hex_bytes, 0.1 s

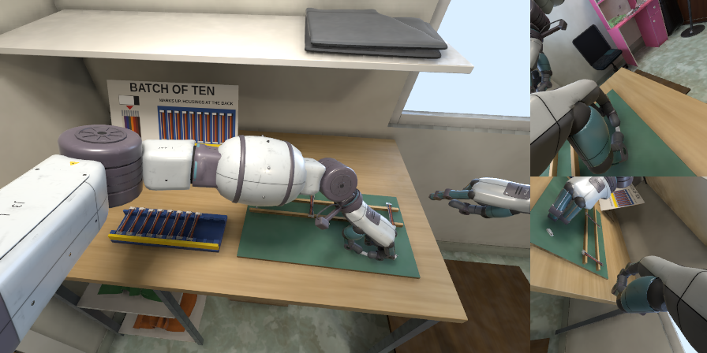R 532 541 415, 10 91 41, -80 -17 57, 0, tips 44 96 117, 40 136 150, 8 49 80. L 264 624 326, 6 100 -2, -93 7 37, 3, tips 24 -40 133, 27 -72 136, 9 -55 84. Base. Head 0 46. Camera 632, 0 72 70, 100 0 0

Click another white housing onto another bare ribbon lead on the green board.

800800800800800800FFF800800800800800800800800800800800800800800800FFF800800800800800800800800800800800800800800
